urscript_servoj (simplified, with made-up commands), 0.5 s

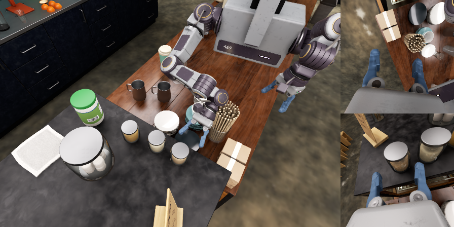R joints 59 16 122 94 66 90 131, 520 -92 1313, 86 -22 -47, -24 -97 1, 72. L joints 147 32 63 116 62 -40 136, 340 125 1443, 10 -16 -98, -67 -74 5, 72. Torso joints 823. Base. Camera 863 -47 1932, -54 -21 -81, -39 92 3
right: servoj([1.0294, 0.2840, 2.1266, 1.6475, 1.1548, 1.5689, 2.2907])
right: rq_move(0)
left: servoj([2.5629, 0.5609, 1.0963, 2.0283, 1.0830, -0.6998, 2.3661])
left: rq_move(0)
set_torso([0.823])
set_base([0.000, 0.000, 0.0000])

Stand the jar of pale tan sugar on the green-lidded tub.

right: servoj([1.3029, 0.3378, 1.6418, 1.4371, 0.7976, 1.2445, 2.3355])
set_base([0.000, 0.000, -0.0002])
